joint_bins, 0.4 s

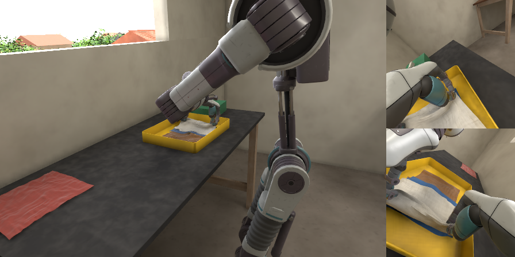R joints 33 72 -45 77 118 -66 -92, 519 -574 51, 0 1 -100, 24 97 1, 0, tips 18 44 152, 26 61 154, 6 68 152. L joints 58 -19 -91 69 64 -53 -19, 326 -528 50, -1 0 -100, 25 97 0, 0, tips 26 -57 151, 30 -77 153, 5 -61 155. Torso joints 569. Base. Camera -4 922 565, 28 -90 -35, -96 -29 -3

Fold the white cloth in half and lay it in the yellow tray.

127 127 128 123 129 127 123 0 128 128 128 128 128 128 128 128 128 126 124 127 120 128 130 125 1 128 128 128 128 128 128 128 128 128 128 128 128 128
